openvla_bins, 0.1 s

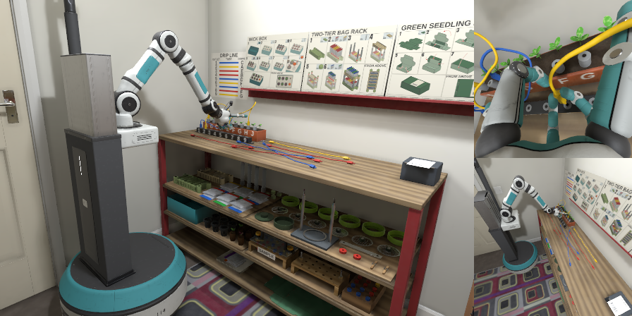R -44 -218 1900, 44 27 86, -13 96 -23, 22, tips 0 -19 133, 113 -37 129, 11 16 133, -11 16 133, -113 -36 129. Base. Camera 1173, 2 -96 -27

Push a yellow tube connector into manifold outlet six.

128 128 128 128 128 128 12 128 128 128 128 128 128 128 128 128 128 128 128 128 128 128 128 128 128
